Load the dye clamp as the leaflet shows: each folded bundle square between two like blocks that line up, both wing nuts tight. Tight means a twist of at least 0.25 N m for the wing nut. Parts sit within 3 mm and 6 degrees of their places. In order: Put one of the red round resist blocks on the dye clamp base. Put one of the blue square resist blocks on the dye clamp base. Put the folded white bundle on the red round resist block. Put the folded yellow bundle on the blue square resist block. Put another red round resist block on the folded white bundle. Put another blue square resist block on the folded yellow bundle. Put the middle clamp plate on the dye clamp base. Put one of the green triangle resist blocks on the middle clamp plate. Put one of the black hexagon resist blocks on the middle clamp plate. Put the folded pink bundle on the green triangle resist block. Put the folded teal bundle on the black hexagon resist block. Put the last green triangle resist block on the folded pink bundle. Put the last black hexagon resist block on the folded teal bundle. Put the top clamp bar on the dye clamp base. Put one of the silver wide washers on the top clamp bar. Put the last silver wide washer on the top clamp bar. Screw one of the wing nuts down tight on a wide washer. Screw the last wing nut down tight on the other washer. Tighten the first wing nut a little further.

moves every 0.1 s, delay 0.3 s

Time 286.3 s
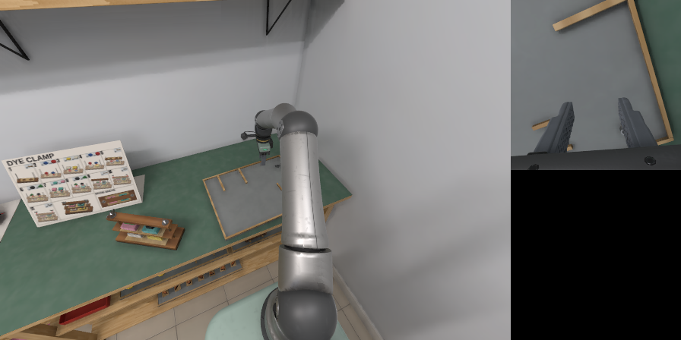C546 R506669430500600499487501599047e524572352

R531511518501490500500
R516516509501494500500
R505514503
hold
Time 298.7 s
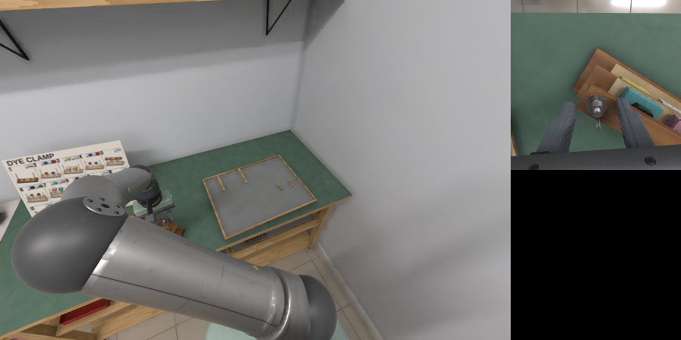C546 R414661341499600500412499453047e447553273

R499500500500454500500
R500500500500445500500
R500500500500444500500
R500500500500444500500
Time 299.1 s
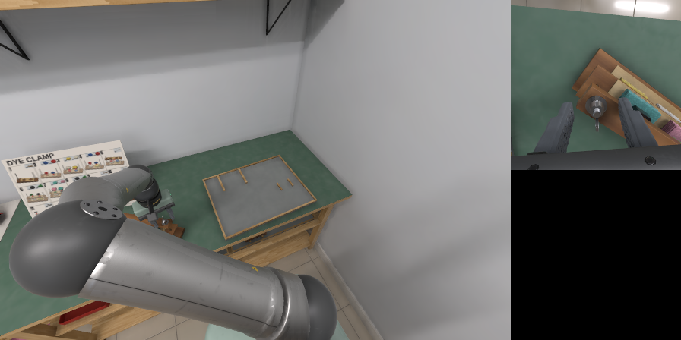C546 R414661341499600500420499439047e447553272

R500500500500444500500
R500499500500444500500
R500499500500444500500
R500500500500444501500e510494514
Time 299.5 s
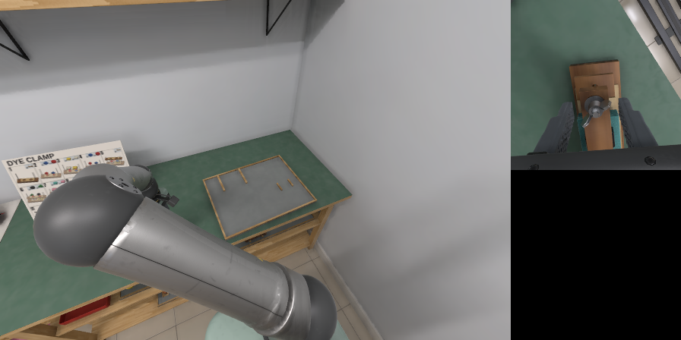C546 R414661341500600499494499400047e452549279

R501500500499444500500
R501500500500444500500
R500500501500444500500
R500500500500444500500
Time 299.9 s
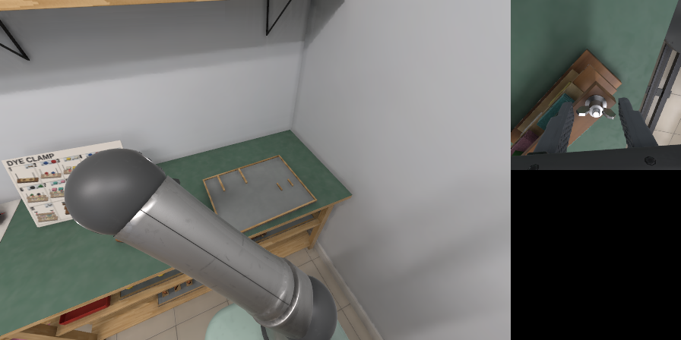C546 R414661341500600500573500431047e457545285

R499500500500443500500
R500499500500444500500
R500499500499444500500
R500500500499444500500
